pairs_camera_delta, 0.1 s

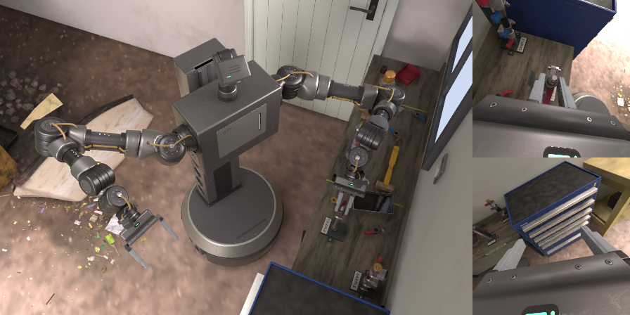R -234 284 1288, 65 75 11, -69 65 -33, 110. L 381 187 1514, -24 93 29, -92 -31 24, 25. Base. Camera 1560, -4 -54 -84

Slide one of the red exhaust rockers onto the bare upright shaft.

R: position x=+0 y=+0 z=+0 | L: position x=+1 y=+19 z=+30 rotation rx=-0.1 ry=+0.0 rz=+0.0 grip=-6 | base forward=+0 left=+0 turn_left=+0.0
